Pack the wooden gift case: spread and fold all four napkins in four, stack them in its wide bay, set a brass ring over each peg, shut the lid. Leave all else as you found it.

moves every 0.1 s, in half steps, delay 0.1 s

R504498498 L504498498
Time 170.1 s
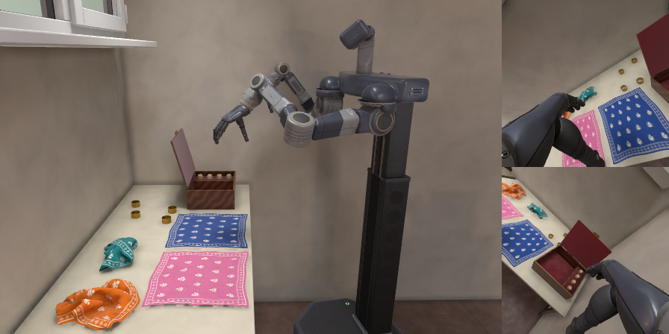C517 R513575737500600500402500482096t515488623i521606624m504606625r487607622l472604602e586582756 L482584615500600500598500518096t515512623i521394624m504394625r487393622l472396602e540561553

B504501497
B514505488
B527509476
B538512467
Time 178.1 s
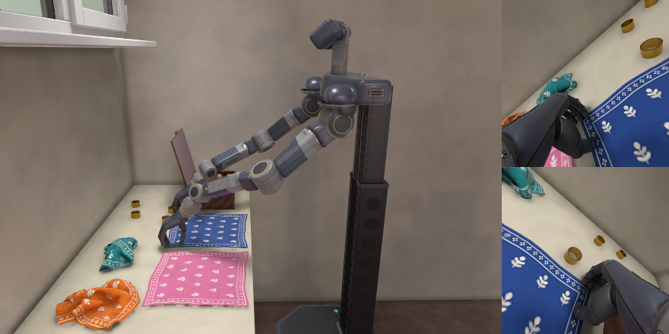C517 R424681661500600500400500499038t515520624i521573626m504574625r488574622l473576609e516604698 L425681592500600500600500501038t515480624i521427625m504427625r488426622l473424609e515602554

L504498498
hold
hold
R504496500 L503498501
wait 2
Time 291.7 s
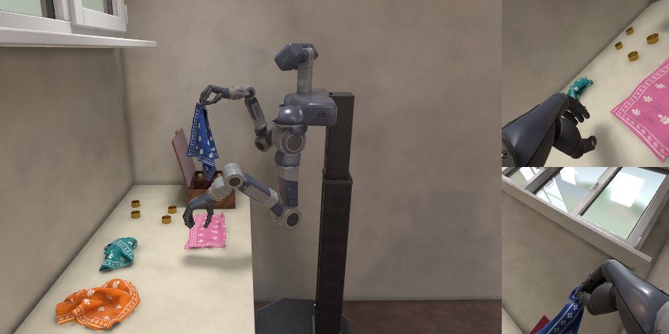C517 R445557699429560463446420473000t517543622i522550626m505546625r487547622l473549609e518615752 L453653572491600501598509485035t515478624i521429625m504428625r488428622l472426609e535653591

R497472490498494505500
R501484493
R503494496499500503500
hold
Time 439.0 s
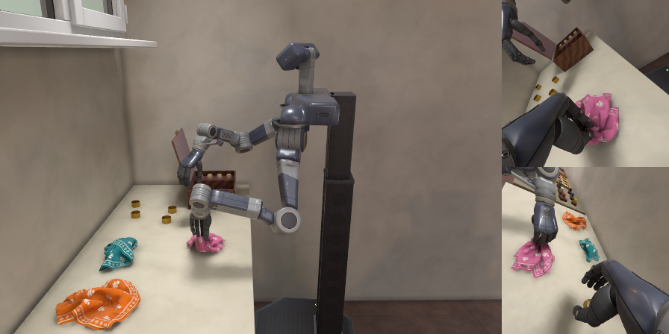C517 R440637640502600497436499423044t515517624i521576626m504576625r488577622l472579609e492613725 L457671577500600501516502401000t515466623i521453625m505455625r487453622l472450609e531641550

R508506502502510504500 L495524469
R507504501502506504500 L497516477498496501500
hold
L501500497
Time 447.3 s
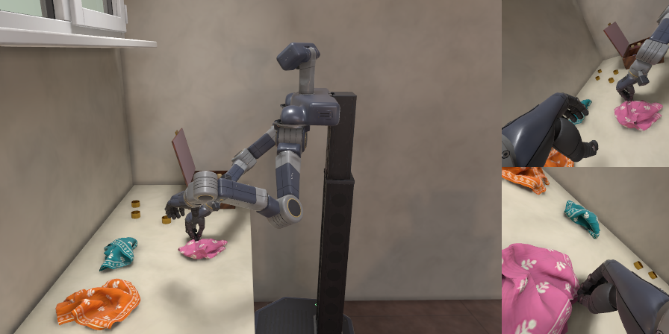C517 R445682601499600500400499493000t514541624i520549625m505549625r488547622l472549609e494624680 L449630534493595530569526433050t515486624i521421625m504421625r488420621l472418609e528623532

Rt506537478
hold
hold
Rt507537478
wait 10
R502486504501498502500
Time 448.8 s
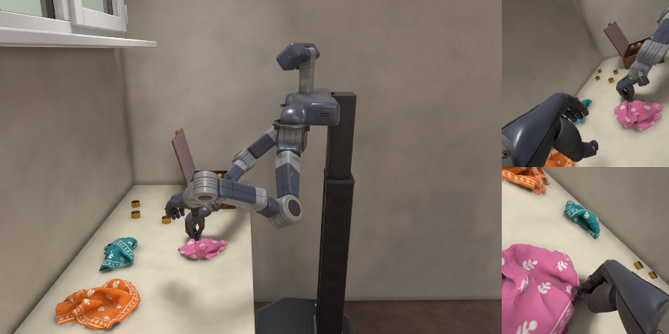C517 R445682601499600500400499493000t514543624i521548625m504549625r488547622l472548609e494624680 L449630534493595530569526433050t515486624i521421625m504421625r488420621l472418609e528623532

R501470502
R502460499499496503500
R503460501500496504500e488486507
R503460501500498504500
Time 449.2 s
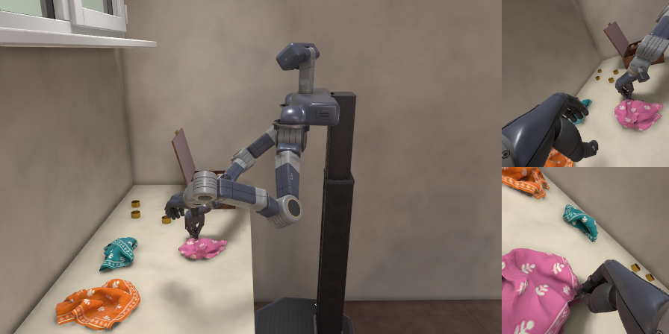C517 R445676601497600500400497491000t514543624i521548625m504549625r488547622l472548609e492622681 L449630534494595530569526433050t515486624i521421625m504421625r488420621l472418609e528623532

R504462500499498503500
R503476501499498503500
R501492502
hold
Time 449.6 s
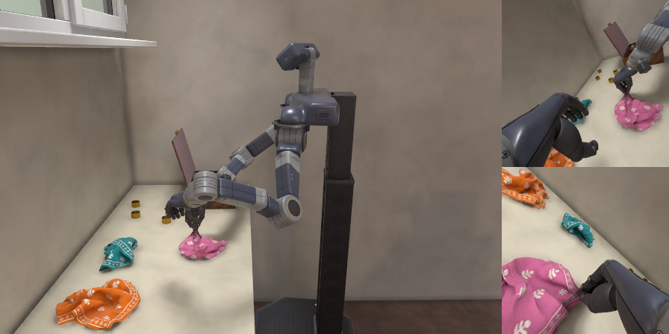C517 R445670601495600500401495489000t514543624i521548625m504549625r488547622l472548609e491621682 L449630534493595530569526433050t515486624i521421625m504421625r488420621l472418609e528623532

R503498501
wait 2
R503490501
R502476499499498503500 L502498504502498499500
R501458497499496507500 L499498507
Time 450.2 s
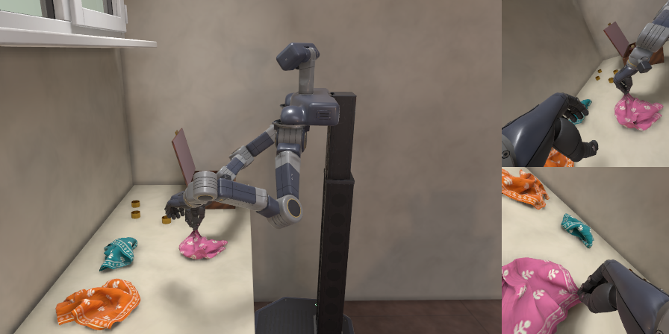C517 R445668601494600499401494489000t514543624i521548625m504549625r488547622l472548609e490621682 L449630534494595531570526433050t515486624i521421625m504421625r488420621l472418609e528623532

R501440497498496510500 L498496508501500497500
R500424496498496513500e483474502 L498496508503502496500
R498412496499494514500e479468502 L498496510503500496500
R496406497500492516500e480468501 L498494513504500498500
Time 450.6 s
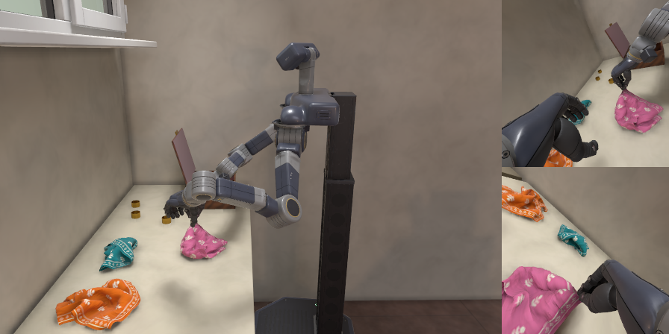C517 R444655599486599498402486486000t514543624i521548625m504549625r488547622l472548609e487616683 L448630535496595532570526434050t515486624i521421625m504421625r488420621l472418609e526623532

R495404498498492517500e481468503 L496494514504500498500
R492404502496494518500e482466505 L495494512504500495500
R491406505496494518500e482466509 L496494514504500495500
R489408508496492518500e484468513 L494494514504500495500
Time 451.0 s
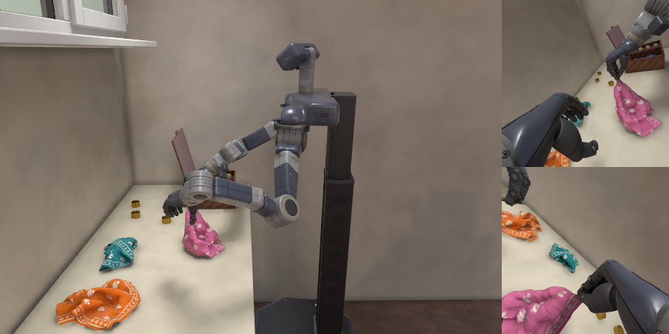C517 R442634599474596495406473481000t513543624i521548625m504549625r488547622l472548609e483609684 L447629538498594535571526434050t515486624i521421625m504421625r488420621l472418609e525622532

R484408513495492521500e484470517 L494494514
R479408516493492522500e485470524 L494492514504500498500
R476410519495492521500e487472527 L495492516505500497500
R476412522495492521500e488472529 L495492516504498495500
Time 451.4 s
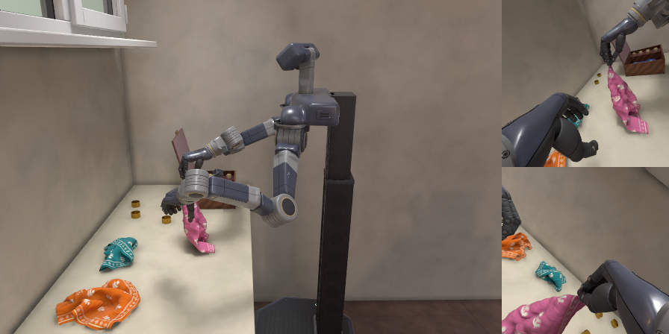C517 R437614601460591489412459477000t513543624i521548625m504549625r488547622l472548609e480602689 L445628541501593538572526435050t515486624i521421625m504421625r488420621l472418609e523622532

R475414525493492522500e490474532 L495494516504498495500
R473414526492492520500e491474534 L495494516505500497500
R471416527494492519500m501489494e493474533 L496494518505500497500
R470416529494492519500t507534480i497478488e495476532 L494494519504500495500
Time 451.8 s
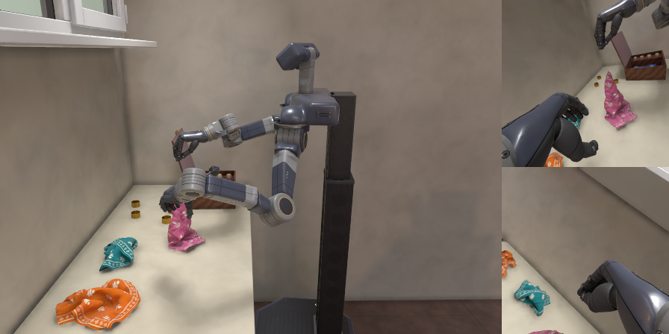C517 R430595606448583483421445474000t513546623i521548625m504547625r488547622l472548609e478596697 L444627544503591541573526437050t515486624i521421625m504421625r488420621l472418609e521622532

R471416531494494519500t502500500i500498499m500501500r500502500l500501500e496478531 L495494521504500495500
R469418535493494517500t502496502i500502500m500504500r500504500l500504500e497476533 L495494521504498495500
R467422536493494517500t502501500i499498499m500502499e499478532 L495496521504498495500
R465428537492494515500t503519492i498488495m501496497e501482531 L495496521505500497500
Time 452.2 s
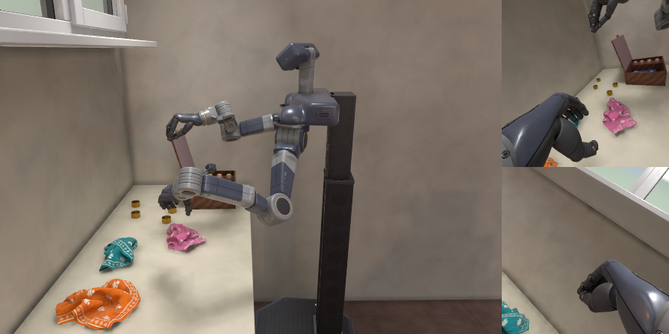C517 R422577612438575476430434473000t514543624i522552626m504549625r488549622l472551609e477591704 L442626548506589545574526438050t515486624i521421625m504421625r488420621l472418609e520622533

R469436535493496513500t504525488i498484493m501494496e502484529 L495496521504500498500
R476450531497498511500t503516493i499489496m500496498e501488520 L498496517504498498500
R484464522498498508500t502506497i500494498m499498499e501492515 L499496512
R491478514497498504500t501498500i501498499m499500500e501494511 L501498506502500499500
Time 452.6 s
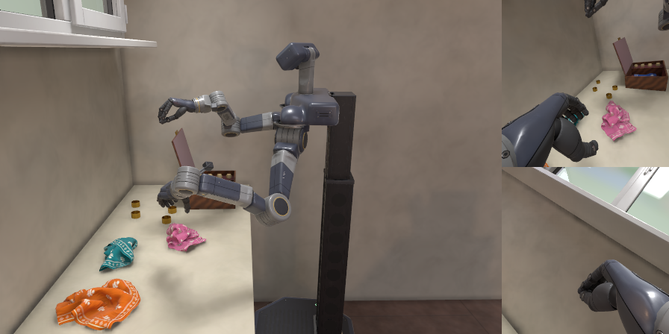C517 R415564619432568472437427473000t514547623i522552626m504550625r488551622l472552609e477588709 L441626552508588547575526439050t515486624i521421625m504421625r488420621l472418609e519623534

Rt500497500 L502498504
Rt500499499
hold
hold
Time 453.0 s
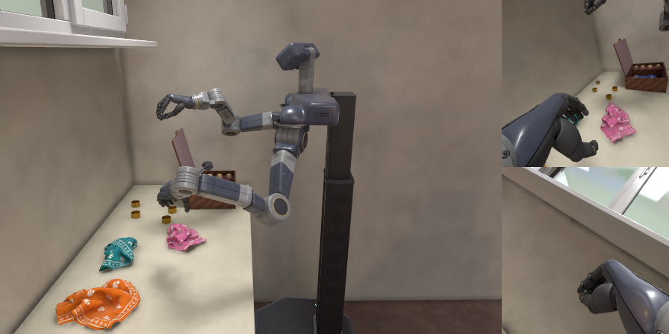C517 R414562620432567471438426473000t514543622i522551626m503550625r488551622l472552609e478587709 L441626552508587548575526439050t515486624i521421625m504421625r488420621l472418609e519623534

B497504500
B488512500
B478524500
B469533501
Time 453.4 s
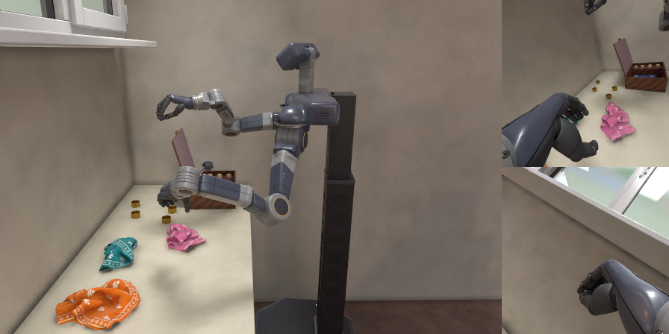C517 R416563618432568471438426474000t514543622i522551625m503550625r488551622l472552609e482587704 L443626550509588547575525439050t515486624i521421625m504421625r488420621l472418609e523623528

B464539501
Rt501501500 B463539501
B467535501
Rm501499500 B475527500
